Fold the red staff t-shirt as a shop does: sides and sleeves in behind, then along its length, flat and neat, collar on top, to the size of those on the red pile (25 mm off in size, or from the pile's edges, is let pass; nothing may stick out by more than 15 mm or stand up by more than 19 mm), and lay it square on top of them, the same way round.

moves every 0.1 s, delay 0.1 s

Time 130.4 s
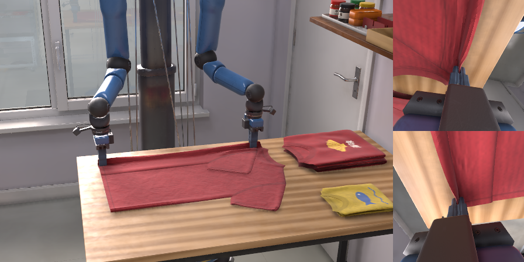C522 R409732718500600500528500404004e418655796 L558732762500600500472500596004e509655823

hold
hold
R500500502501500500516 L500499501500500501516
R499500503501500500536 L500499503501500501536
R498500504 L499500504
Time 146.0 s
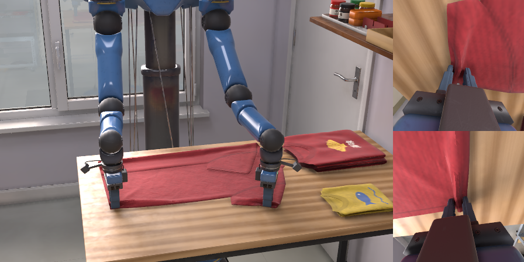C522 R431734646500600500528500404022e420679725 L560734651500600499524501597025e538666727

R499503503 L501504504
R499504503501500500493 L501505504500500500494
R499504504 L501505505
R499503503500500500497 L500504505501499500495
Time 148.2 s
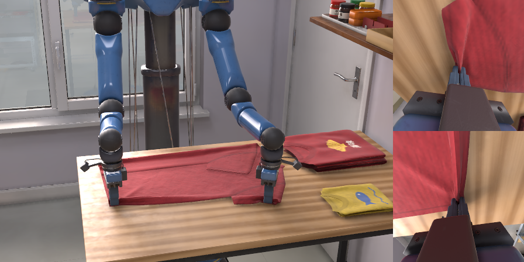C522 R430734649500600499528499404006e419681728 L561734654500600499524501597006e538670731

R500502501500500499500 L500498502500500498500
R500500501499500499500 L500494502498500497500
R500499501498500499500 L500489502496500496495
R500497501497500499500 L499485502496500496500
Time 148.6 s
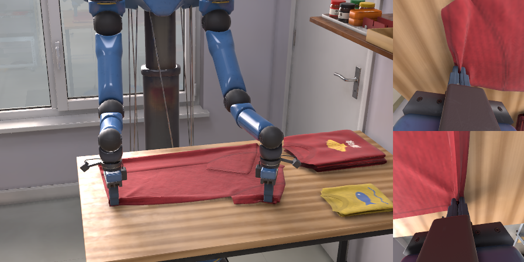C522 R430734649501600499528499404006e419682728 L561733655502600498524501597006e537672733

R499495501496500498495 L498482503495500496500
R499494502495500498500 L499479504494499495500
R499493502494500498500 L498477508493498493500
R499492502494500498500 L497475510492498493500
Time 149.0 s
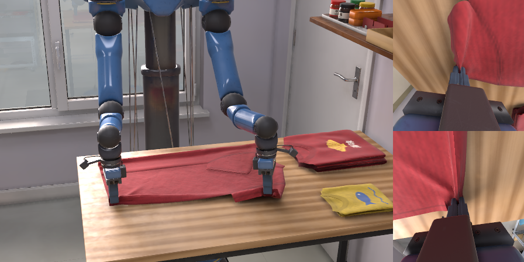C522 R430732649503600494528494404005e418685732 L561726656508599491524507597004e534678738

R499492503493500498500 L496474512492498493500
R499493504493500498500 L496474513492497492500
R499493504493500498500 L495476516492496492500
R498493504493500498500 L494477518492496493500
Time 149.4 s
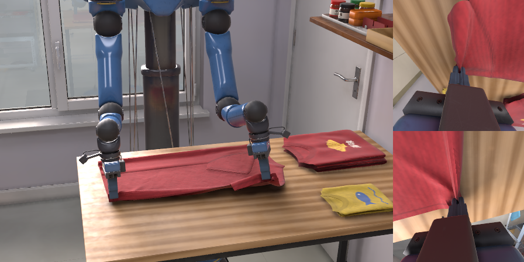C522 R430729651506598483527482406003e417688738 L559713661521595478522518596004e530685747

R498494506493500498500 L494478520493496493500
R498493506493500498500 L494479521493495493500
R498494506492500498500 L493482523492494494500
R498495507492500498500 L493484525492494494500
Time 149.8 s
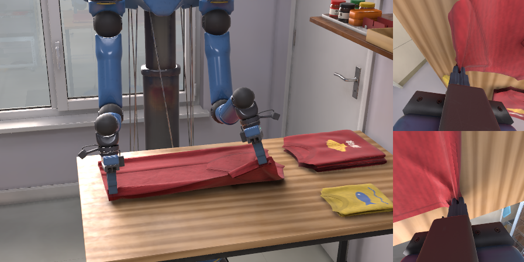C522 R429726653509596472527471408003e415692745 L556703669533589469517527595004e525691756

R498496507492500497500 L492485526493493494500
R498496507492500497500 L492487527494492495500
R498496507492500498500 L491490527494492496500
R498497507492500498500 L491492528493492496500
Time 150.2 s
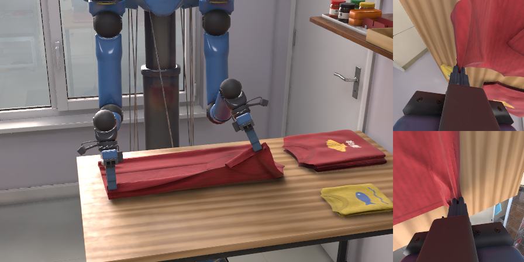C522 R428724656512591461526459412003e414696754 L553697681544582463510536593004e521696767

R498498507493500497500 L492494529493492496500
R498498508493500497500 L492496530494492497500
R497499508493500498500 L491499529495491498500
R497499508495500499500 L491501529495490499500
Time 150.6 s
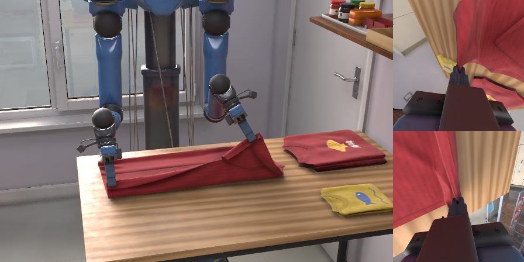C522 R427722659515586451524449417003e413698763 L549694694552575461501545589004e518699780

R498500508 L491503529495490500500
R498501507499500500500 L491505529495490501500
R498501507 L492508528495490501500
R498502507 L492510527495491502500
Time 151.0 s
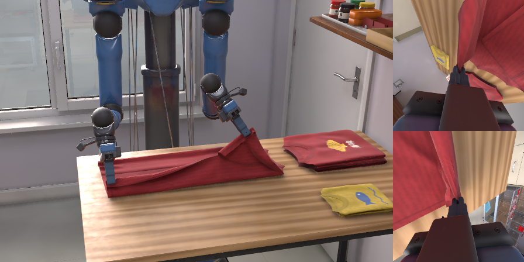C522 R426723662516583447523445420003e412699769 L545695707558572463489552584004e518700792

R498503507 L492512526495491503500
R498503507 L492514525496491504500
R498503507 L493516524496491506500
R498504506 L494517522496491506500
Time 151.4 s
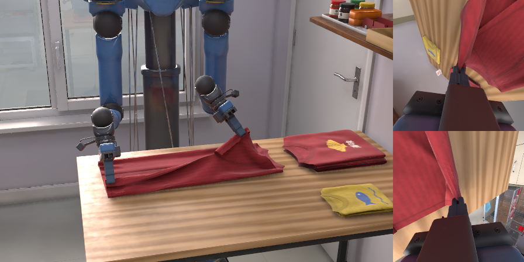C522 R425724666516583447523445420003e412700772 L542700719560572466475558578004e520700805

R498505505 L494519520496493506500
R498505505 L494521519495493507500
R499505504 L494522518495494508500
R499505504 L495523515496495508500
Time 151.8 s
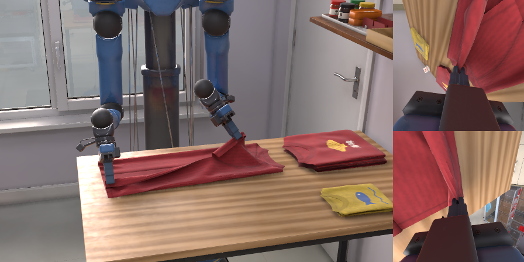C522 R424726668516583447524445420003e412700775 L540709728557576468460559570004e524698817

R499506504 L496524513496495508500
R499506503 L497524511495496508500
R499505502 L498522508495497508500
R499504501 L498520505496498507500
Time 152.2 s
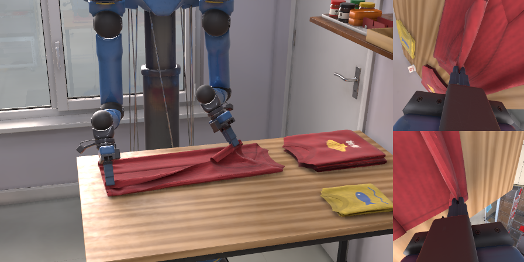C522 R424728670516583447524445420003e412700778 L538719734550580467449558563004e526694828

R500504500 L499517503497499506500
R500504500 L500514502497499505500
R500503500 L500512502498500504500
L499509501498500503500
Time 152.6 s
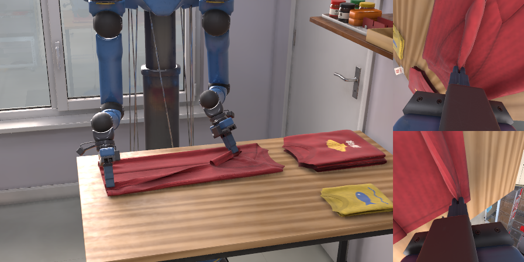C522 R424730670516583447524445420003e412700778 L537727736543583464442556559004e525692835

R500501500 L499506500
L500503500
R500501500 L501501500500500501500
hold
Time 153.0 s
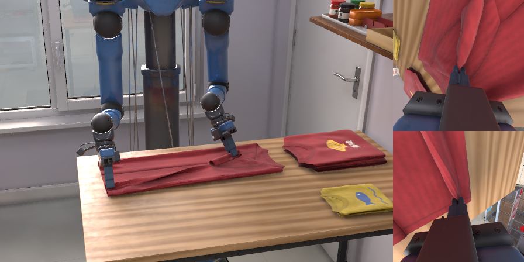C522 R424731670516583447524445420003e412700779 L537730736541583462440556558004e524691837

L500500500
hold
hold
R500500500 L500497499500499499500
L501493497500499498500
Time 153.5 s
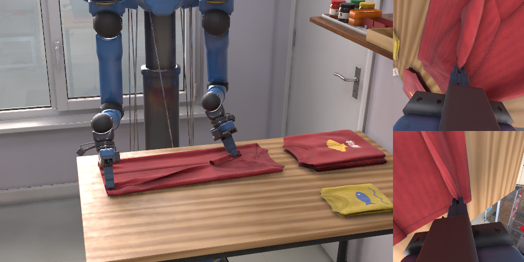C522 R424731670516583447524445420003e412700779 L537730736540583462440555558004e524691837

L501488496501500497500
L501484496503500495500
L502479493505501493500
L504476489505502491500
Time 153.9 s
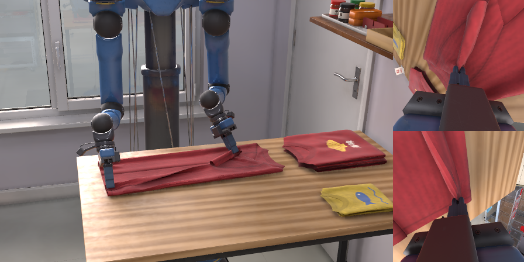C522 R424731670516583447524445420003e412700779 L538725734545582464443557559004e525692833

L505473485505504490500
L506472481506505490500
L507473477507506490500
L508475474506507490500
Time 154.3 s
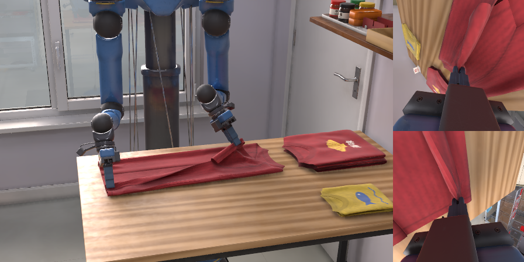C522 R424731670516583447524445420003e412700779 L540714728554577467455560567004e524697820

L509478472505509491500
L510481470505511492500
L511484467506511494500
L511486466506511495500
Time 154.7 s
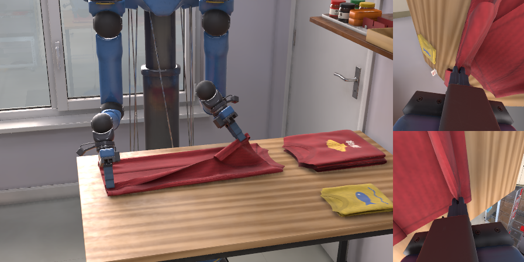C522 R424731670516583447524445420003e412700779 L543704716560573466473558577004e520700804

L510490467506511497500
L509493469505511498500
L508496474504509499500
L506498481503507499500
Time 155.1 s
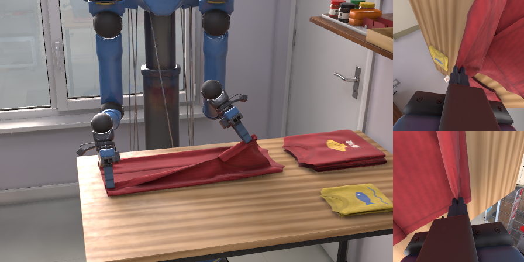C522 R424731670516583447524445420003e412700779 L548699701558573463489552585004e518700789

L504499488502505500500
L502499493501503500500
L500499499
L498500505499498500500
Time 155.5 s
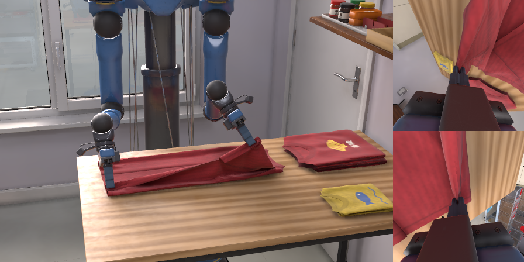C522 R424731670516583447524445420003e412700779 L550699695555574461496549587004e518700784

L497501511498496500500
L495502516497494500500
L493504522496492500500
L492507526495491501500
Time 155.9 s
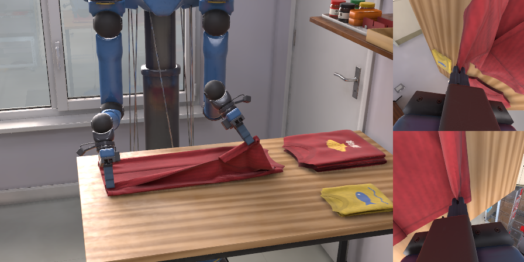C522 R424731670516583447524445420003e412700779 L548700699557573462491551585004e518700788

L491510529494490503500
L491513530494489504500
L492516529495489505500
L492519526495489507500
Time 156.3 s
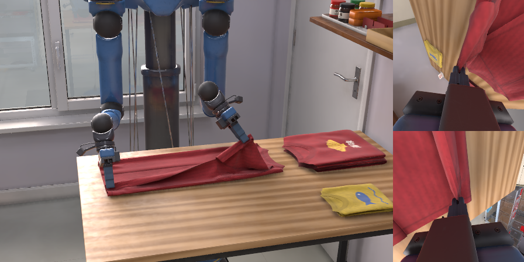C522 R424731670516583447524445420003e412700779 L545704711560572465477558578004e519700801

L492521523494490509500
L493523521494491509500
L494525518494493510500
L495527515494494511500
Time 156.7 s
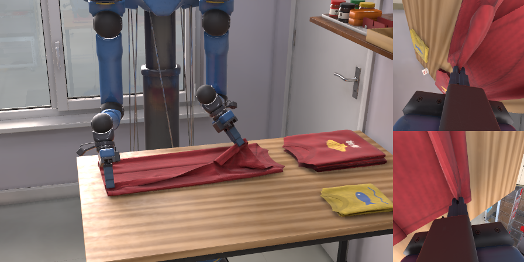C522 R424731670516583447524445420003e412700779 L541713722556576468458560568004e522699814

L497526511494495511500
L498524508495497510500
L498520504495499508500
L499516502496499506500
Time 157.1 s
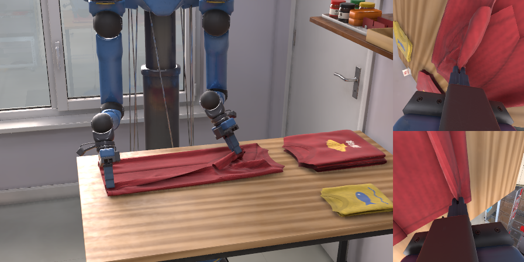C522 R424731670516583447524445420003e412700779 L540724727546581465444557560004e522696825

L500511501498499504500
L500506500499500502500
L500502500499500501500
hold
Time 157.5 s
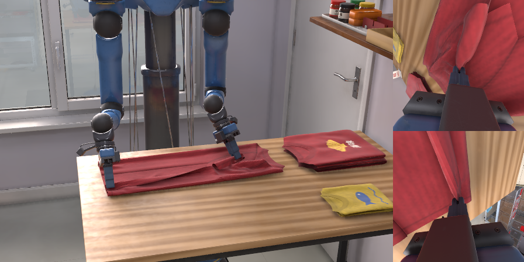C522 R424731670516583447524445420003e412700779 L540730728541583462440556557004e520694829

L500500500
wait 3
L499500501
L498500503500500501500
L497500505
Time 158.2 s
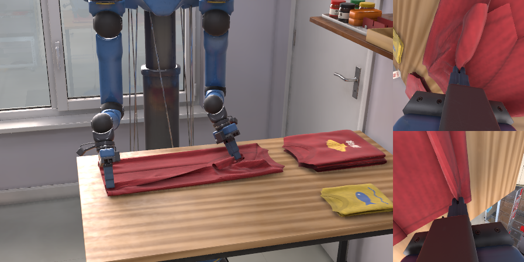C522 R424731670516583447524445420003e412700779 L540730728541583462440556557004e521694829

L495500506
L495500507
L495500507
L496500506
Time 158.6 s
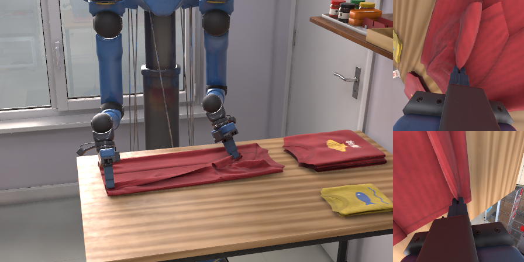C522 R424731670516583447524445420003e412700779 L538730730540583462440556557004e522693832

R500500500500500500510 L497500504
R500500500501500500503 L498500502501500501500
R500500501502500500510 L499500501502500502510
R499500502504500501500 L498500501503500503500
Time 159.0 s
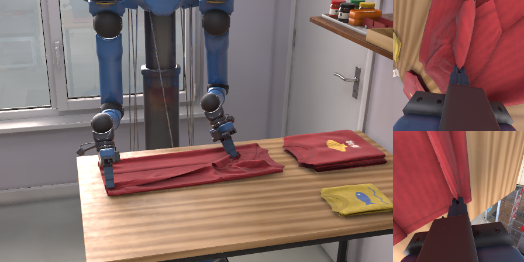C522 R424731670516584448524445420003e412700778 L536730732540583462439555557004e523692833

R498499504506500502522 L497499502504500505523
R499498505508500503500 L496498503505500506500
R499499505509500503516 L496499504506500507526
R499499505510500503500 L496499504507500507500
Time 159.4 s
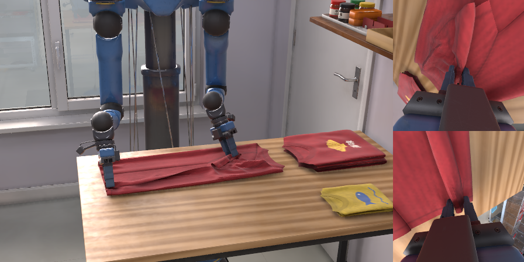C522 R423731672513588455525453415026e412700775 L535730733534588467436548561027e521694831

R498499506510500503514 L496499504507500507514
R498498505510500503500 L496499504507500508500
R498499505510500503513 L496499504507500508513
R499499505510500503500 L496499504507500507500
